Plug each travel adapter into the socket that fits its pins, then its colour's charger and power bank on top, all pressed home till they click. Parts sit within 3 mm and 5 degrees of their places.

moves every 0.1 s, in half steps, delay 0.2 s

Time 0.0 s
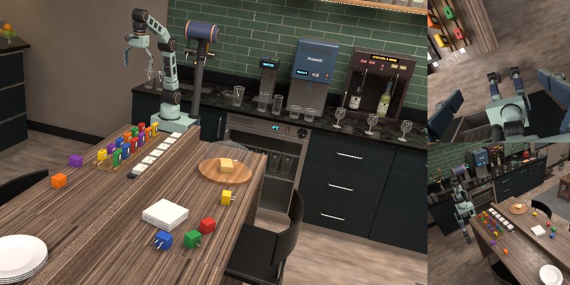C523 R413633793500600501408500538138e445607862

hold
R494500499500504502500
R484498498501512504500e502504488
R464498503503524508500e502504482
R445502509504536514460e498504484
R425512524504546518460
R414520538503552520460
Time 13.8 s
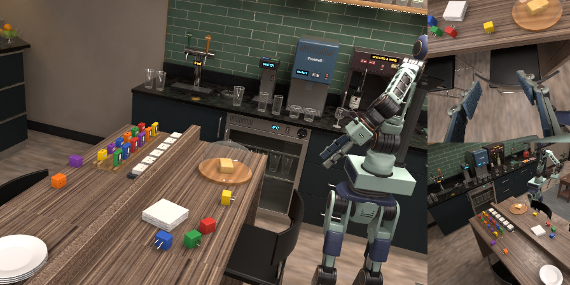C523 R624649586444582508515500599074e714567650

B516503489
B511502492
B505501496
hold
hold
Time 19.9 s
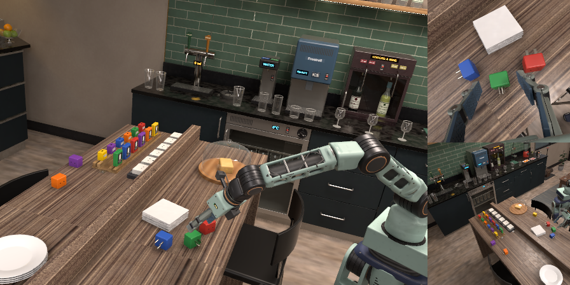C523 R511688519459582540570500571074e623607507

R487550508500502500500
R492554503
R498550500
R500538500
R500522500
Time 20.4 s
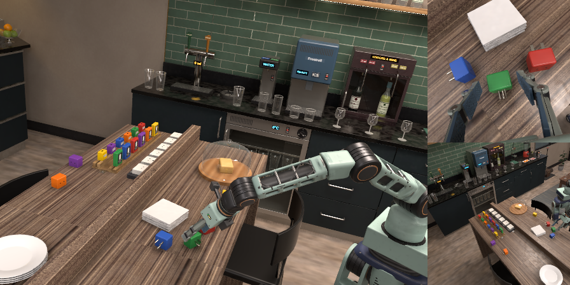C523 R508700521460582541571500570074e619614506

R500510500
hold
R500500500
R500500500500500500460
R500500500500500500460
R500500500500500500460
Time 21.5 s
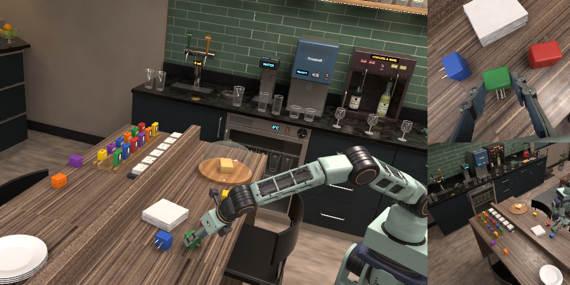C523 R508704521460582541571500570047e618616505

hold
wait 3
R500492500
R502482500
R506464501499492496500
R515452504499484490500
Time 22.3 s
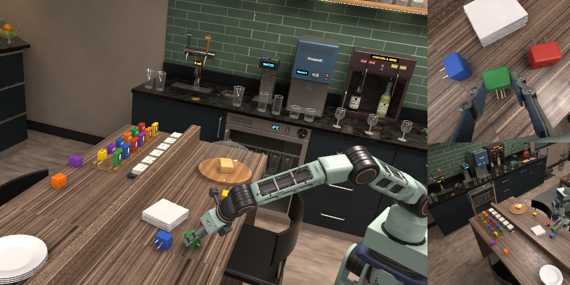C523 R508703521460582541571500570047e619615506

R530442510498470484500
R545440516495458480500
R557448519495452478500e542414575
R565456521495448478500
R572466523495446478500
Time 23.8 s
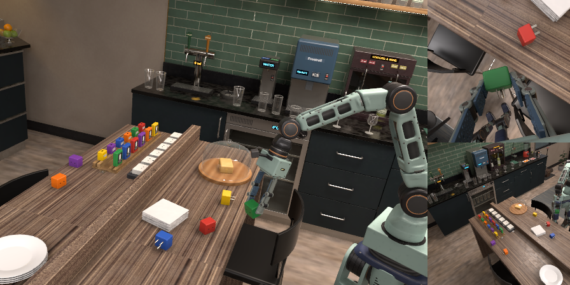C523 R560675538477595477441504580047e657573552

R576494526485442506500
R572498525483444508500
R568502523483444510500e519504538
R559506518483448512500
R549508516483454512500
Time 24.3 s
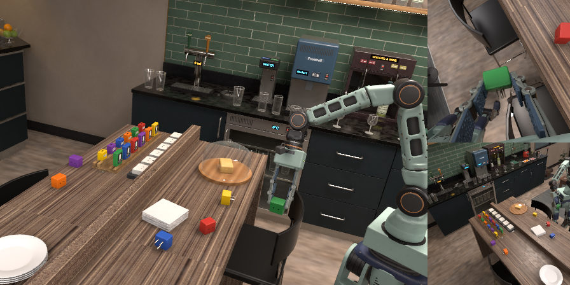C523 R578674544486589456410507542047e665571558

R532508510487468510500
R517508506491480507500
R508506503496490503500
R502502502500496500500
hold
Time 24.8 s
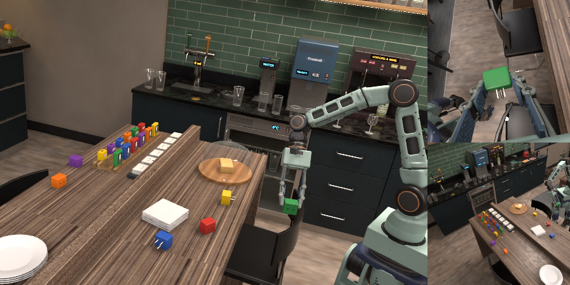C523 R588676547494582443401500511047e666573567

hold
hold
B498500502
B494499504
B490498507
B487498510
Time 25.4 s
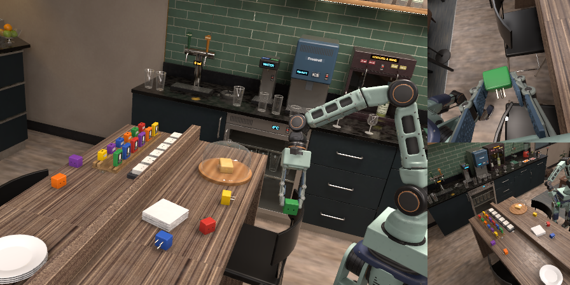C523 R589676547495582443401501510047e666573568

B483498513
B479497516
B476496518
B473495521
B469495524
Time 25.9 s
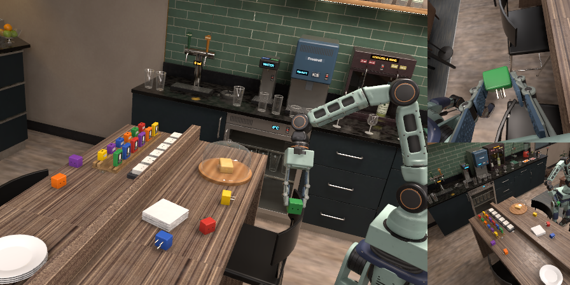C523 R593676549497582443400501506047e669573572

B466494527
B462494529
B459493532
B456492534
B453491537
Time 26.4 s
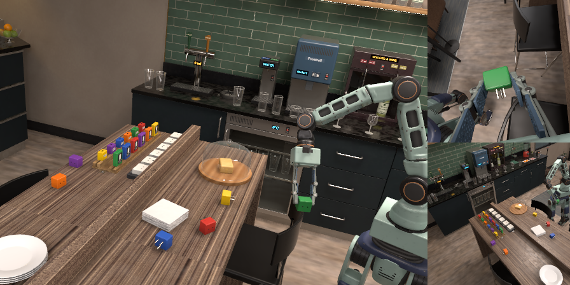C523 R603676556503582443400501496047e678573588

B450491538
B447491541
B446490543
B443489545
B440489546
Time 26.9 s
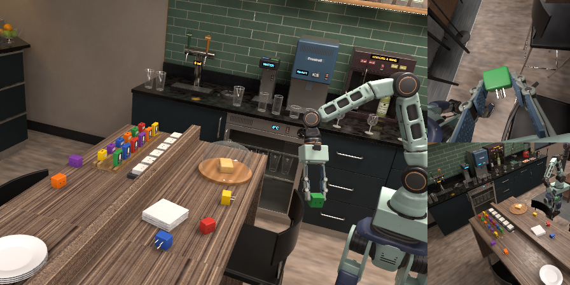C523 R617676566511582444402501481047e686573609

R500498502498500500500 B437489548
B436488550
B434487552
B433487552
B431487554
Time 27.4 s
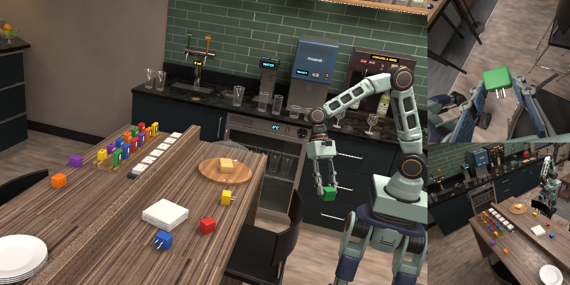C523 R630676579520582446406500465047e691573631

B429486555
B428486556
B427486556
B427486556
B426485558
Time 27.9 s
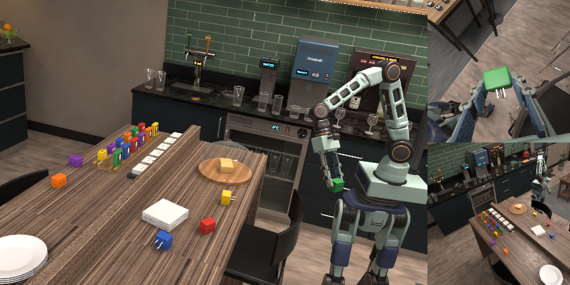C523 R644676601532582452417500445047e691573669

B426485559
B425485558
B426486557
B426486558
B428486557
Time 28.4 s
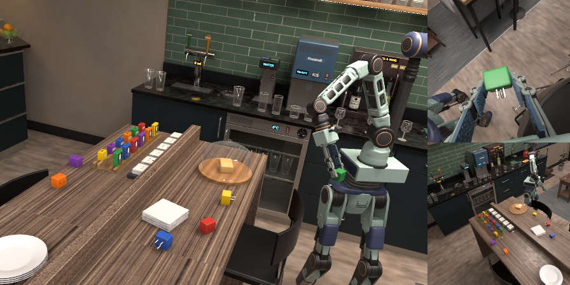C523 R653676624542582460431500428047e684573701

B427485557
B427485556
B429486555
B431487554
B431487554
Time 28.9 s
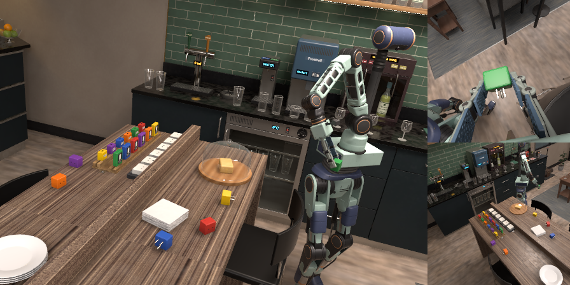C523 R656676647549582469446500416047e673573725

B433487552
B435488551
B437488549
B438489548
B441489545
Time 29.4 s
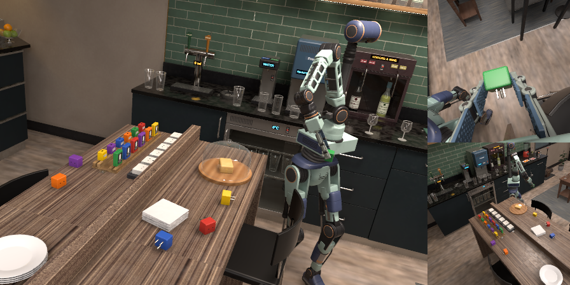C523 R654676672554582481466500406047e652573754

B444490543
B446490542
B449491540
B452491538
B454492536
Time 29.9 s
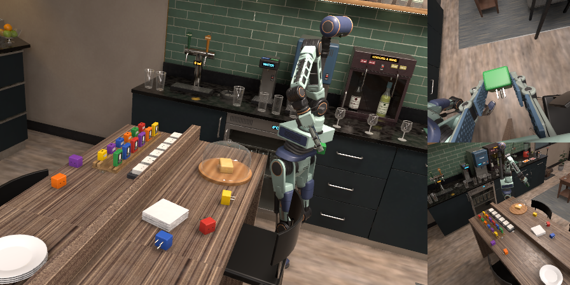C523 R649676691557582490483500402047e633573771

B457492533
B461493530
B464494528
B467495526
B470495523
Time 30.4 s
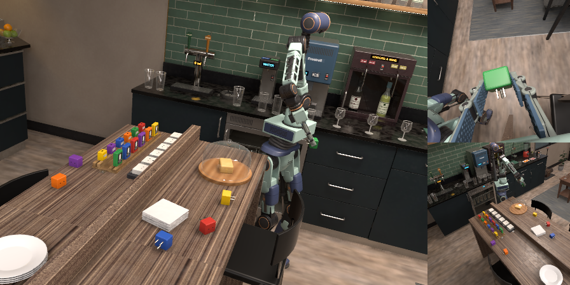C523 R644675703557582497494500400047e620573779

B474496520
B477497518
B481497515
B485497512
B489498508
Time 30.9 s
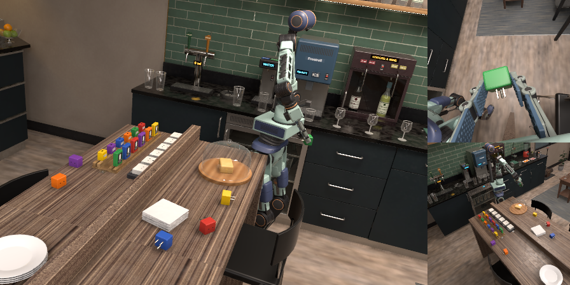C523 R639676712557582502503500400047e608573786

B493499505
B496500503
hold
hold
hold
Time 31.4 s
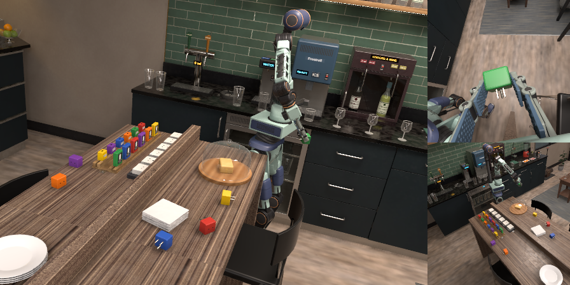C523 R637676714557582504506500400047e605573788

B498498496
B495494485
B491489471
B486485457
B482480445
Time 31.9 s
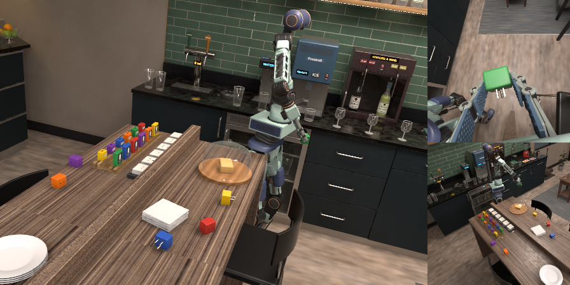C523 R632676713557582502503500400047e601573787

B479477437
B477475430
B476474427
B476475429
B478476432
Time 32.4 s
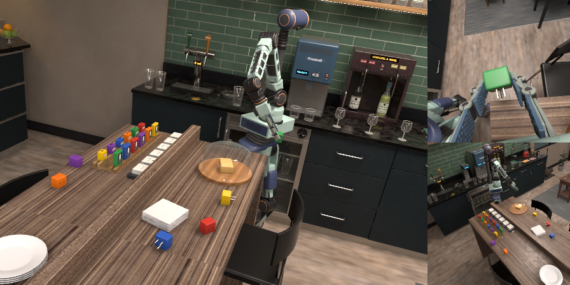C523 R591676710556582489480500402047e576573790

B480478438
B484482449
B487487462
B492491475
B497496489
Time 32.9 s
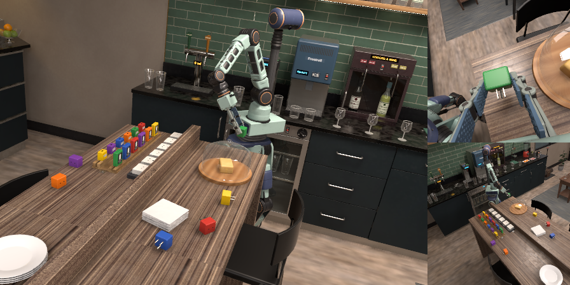C523 R550676717553582476458500409047e556573798

hold
hold
hold
hold
R507498495
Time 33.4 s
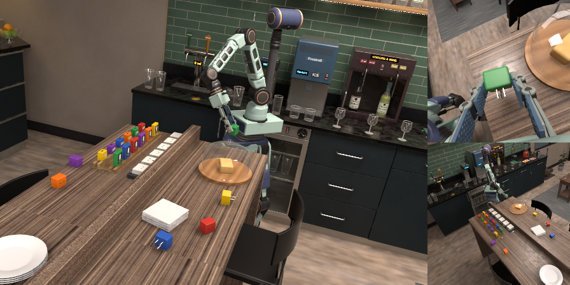C523 R546676719551582474455500411047e555573798

R521496491
R536506483
R547522477
R551544473
R551562475500498500500
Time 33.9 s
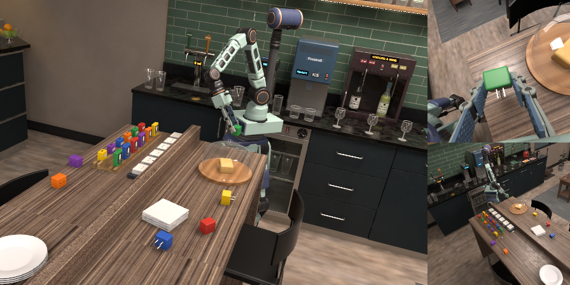C523 R551676716551582474455500411047e556573797

R540572481
R526570486
R513552492
R506534497
R502516500
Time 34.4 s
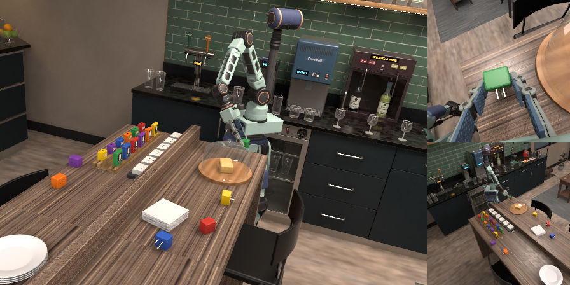C523 R562692711552582475456501410047e550577791

hold
hold
hold
R500510500
R500520500
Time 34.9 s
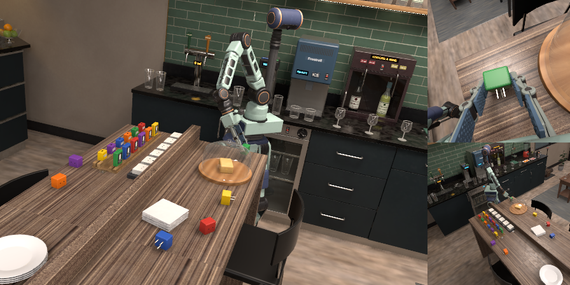C523 R563697711552582475456500410047e548579789

R500526500
R500528500
R500522500
R500512500
hold
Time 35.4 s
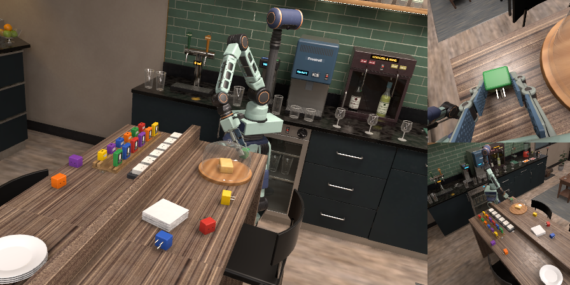C523 R563703711552582475456501410047e544582786

hold
R500502500
R500504500
R500506500
hold
R500506500
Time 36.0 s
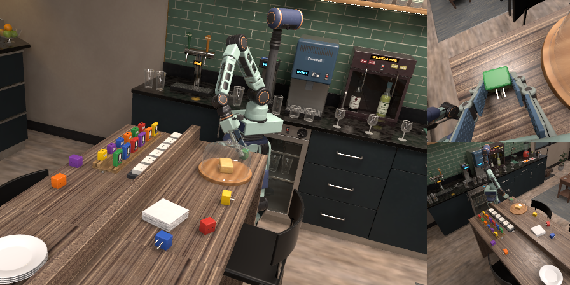C523 R563704711552582475456501410047e544582786

hold
hold
R500508500500500502527
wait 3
R500498500
hold
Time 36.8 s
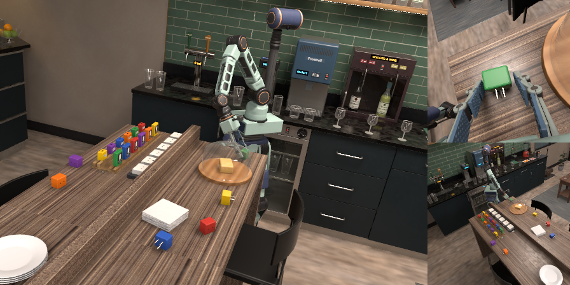C523 R563705710552582475456501410067e543582786

hold
hold
R500498500503500508500
R502494500508500517500
R506490499514500528500
R506490499519500540500
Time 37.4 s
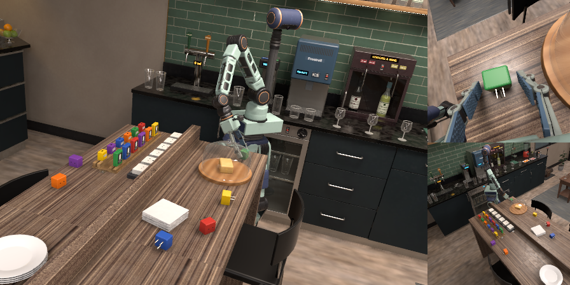C523 R563705711550583476456500410074e545582786

R508492497522502545500
R506494497523502549500
R505496495525500551500
R507498495525500549500
R507500495525500549500
